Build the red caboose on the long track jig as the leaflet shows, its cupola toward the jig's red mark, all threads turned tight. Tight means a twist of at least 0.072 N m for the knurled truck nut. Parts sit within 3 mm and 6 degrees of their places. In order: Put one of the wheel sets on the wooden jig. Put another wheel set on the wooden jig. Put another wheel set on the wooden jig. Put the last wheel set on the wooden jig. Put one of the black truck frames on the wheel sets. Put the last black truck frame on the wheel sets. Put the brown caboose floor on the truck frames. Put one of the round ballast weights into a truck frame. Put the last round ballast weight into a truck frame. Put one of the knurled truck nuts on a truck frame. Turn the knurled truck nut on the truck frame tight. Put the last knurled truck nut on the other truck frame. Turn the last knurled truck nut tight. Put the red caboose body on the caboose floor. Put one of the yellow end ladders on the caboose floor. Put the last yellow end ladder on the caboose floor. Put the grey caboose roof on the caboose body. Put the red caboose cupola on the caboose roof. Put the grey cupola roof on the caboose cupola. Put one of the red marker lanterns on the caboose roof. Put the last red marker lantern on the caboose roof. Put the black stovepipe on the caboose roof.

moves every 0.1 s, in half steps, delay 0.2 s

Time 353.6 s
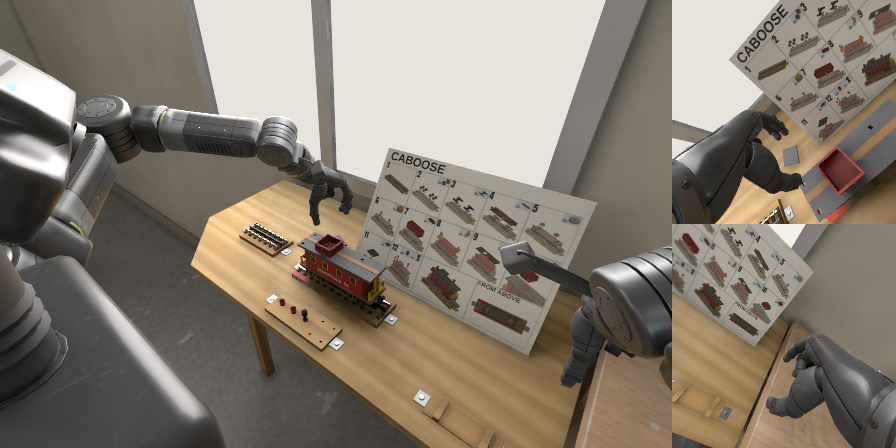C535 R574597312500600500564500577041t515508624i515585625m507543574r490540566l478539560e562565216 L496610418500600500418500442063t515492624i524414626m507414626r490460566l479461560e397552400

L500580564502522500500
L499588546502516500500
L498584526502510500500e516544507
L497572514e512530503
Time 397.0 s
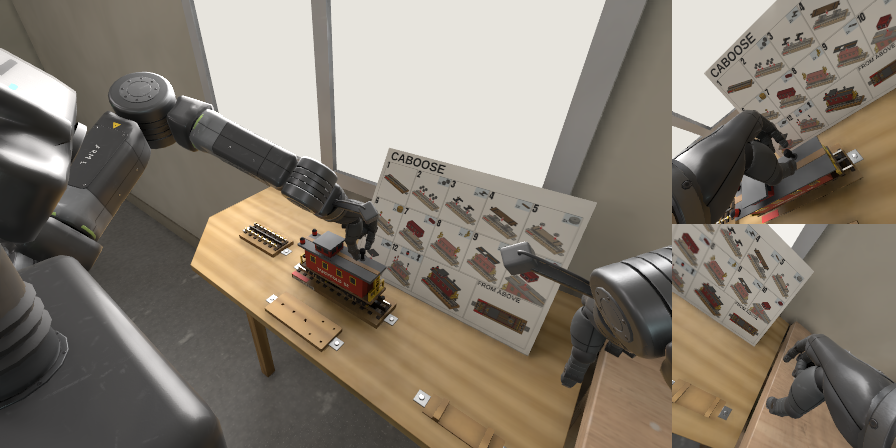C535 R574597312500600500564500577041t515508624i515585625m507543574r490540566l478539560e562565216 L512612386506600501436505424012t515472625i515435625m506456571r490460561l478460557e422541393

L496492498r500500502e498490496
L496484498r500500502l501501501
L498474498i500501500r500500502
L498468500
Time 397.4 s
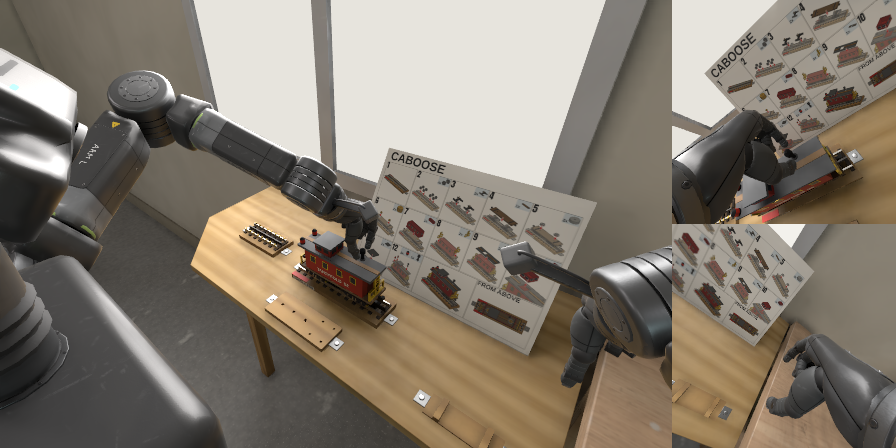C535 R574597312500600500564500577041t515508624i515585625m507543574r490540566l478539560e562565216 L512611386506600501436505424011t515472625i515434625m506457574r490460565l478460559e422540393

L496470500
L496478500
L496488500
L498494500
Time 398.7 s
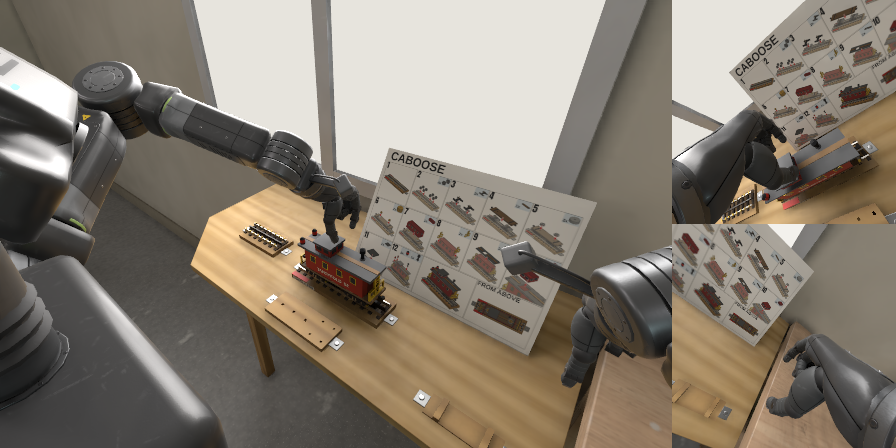C535 R574597312500600500564500577041t515508624i515585625m507543574r490540566l478539560e562564216 L497602393504600501436504424034t515487625i515419626m506457574r490460566l479461560e404537394

L393474552e381522491
L393474552500500504500i500499500
L393474552500498504500
L397476550
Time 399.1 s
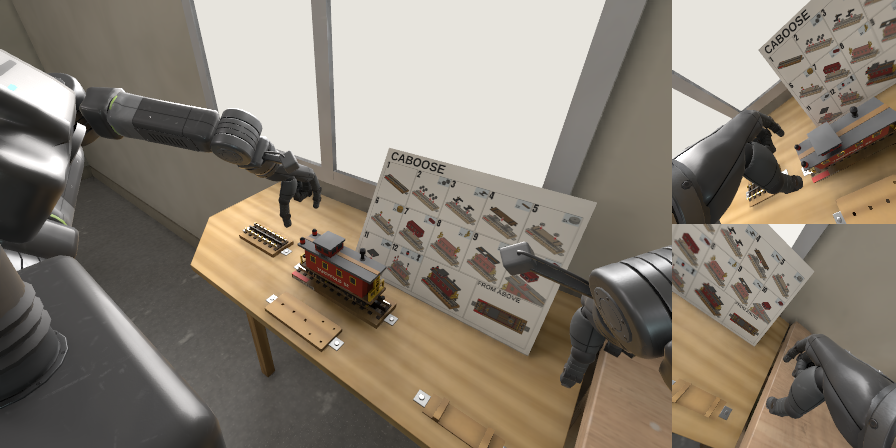C535 R574597312500600500564500577041t515508624i515585625m507543574r490540566l478539560e562565216 L476597404503600501436502424047t515496625i515411625m506457574r490460566l479461560e379542393

L414478543498500504500
L436484532
L465490518
hold
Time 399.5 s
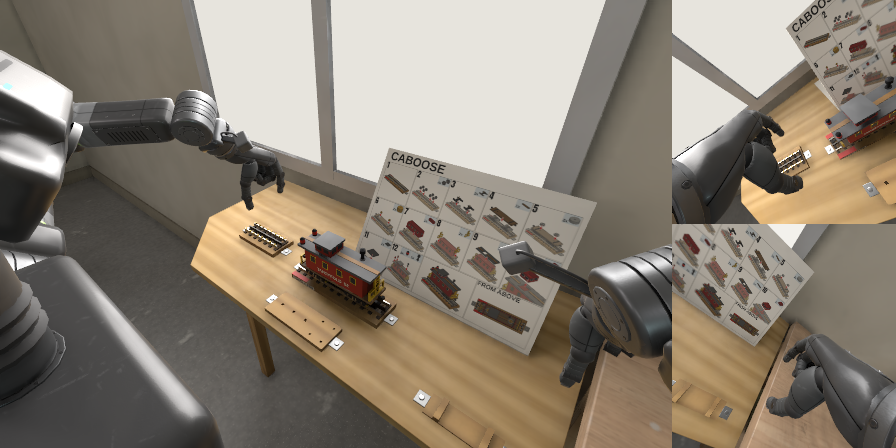C535 R574597312500600500564500577041t515508624i515585625m507543574r490540566l478539560e562565216 L458593413501600500436500423047t515496625i515411626m506457574r490460566l479461560e362550389

hold
hold
hold
hold
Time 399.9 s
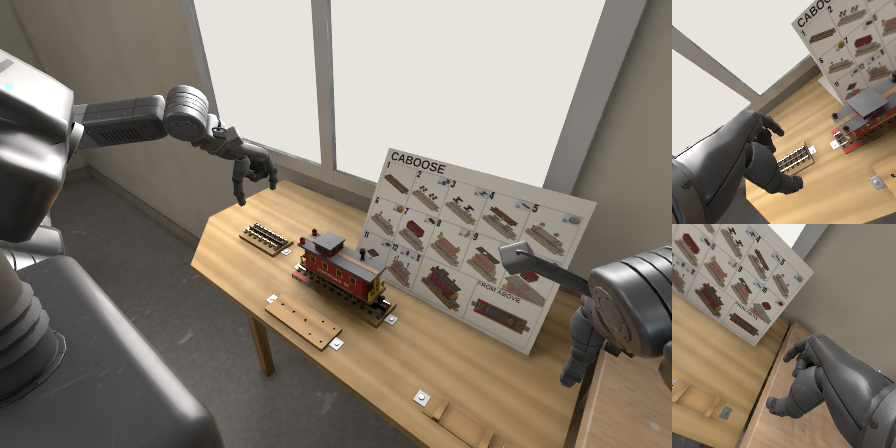C535 R574597312500600500564500577041t515508624i515585625m507543574r490540566l478539560e562565216 L456592414500600500436500423047t515496625i515411626m506457574r490460566l479461560e361551388

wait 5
L500498502
hold
hold
hold
hold
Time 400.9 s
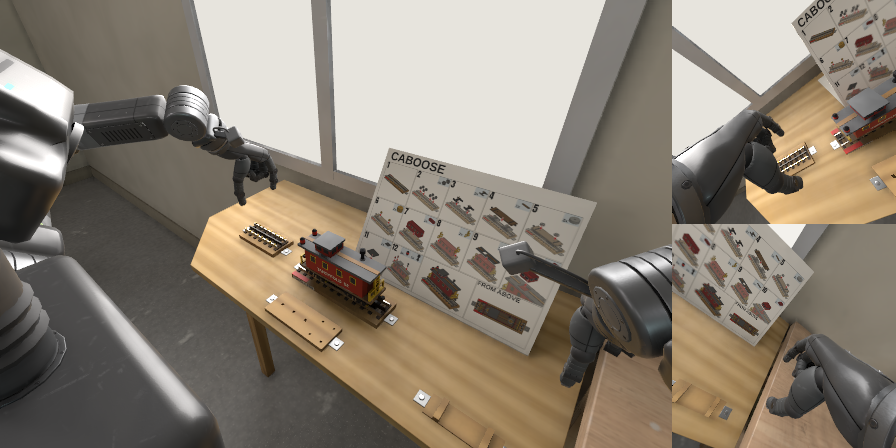C535 R574597312500600500564500577041t515508624i515585625m507543574r490540566l478539560e562565216 L456592414500600500436500423047t515496625i515411626m506457574r490460566l479461560e362551388

hold
hold
hold
hold
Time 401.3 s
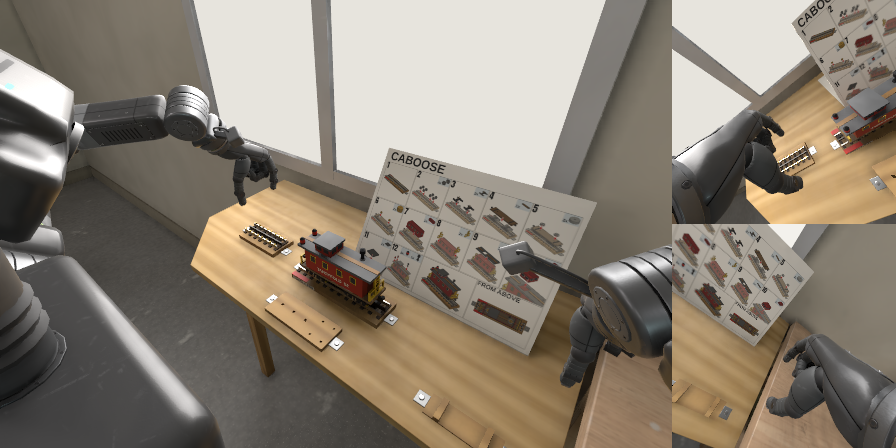C535 R574597312500600500564500577041t515508624i515585625m507543574r490540566l478539560e562565216 L456592414500600500436500423047t515496625i515411626m506457574r490460566l479461560e362551388

hold
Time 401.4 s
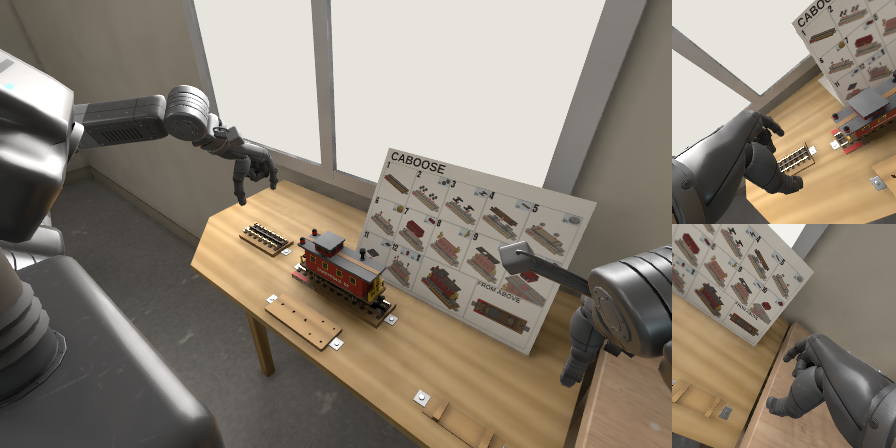C535 R574597312500600500564500577041t515508624i515585625m507543574r490540566l478539560e562565216 L456592414500600500436500423047t515496625i515411626m506457574r490460566l479461560e362551388

hold
hold
hold
hold
hold
L500500498
done
